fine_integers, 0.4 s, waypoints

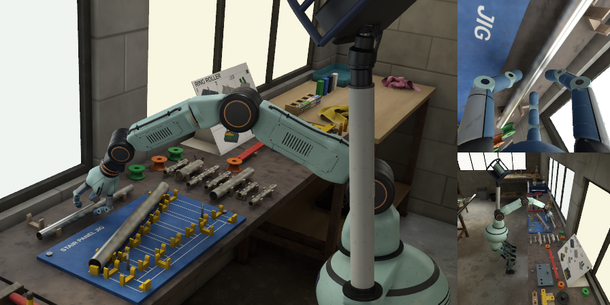R 721 197 867, 50 -1 -87, 87 -1 50, 45, tips 0 -30 146, 26 15 147, -26 15 147. Base. Camera -382 1378 1707, 45 -81 -38, -86 -51 7
72051,19748,86734,19348,19218,5065,4452,0,-3048,14646,2608,1526,14668,-2599,1516,14673,0,0,0

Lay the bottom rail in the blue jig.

73135,19738,84973,19330,19204,5101,4449,0,-3021,14598,2589,1542,14621,-2576,1529,14626,3,5,0
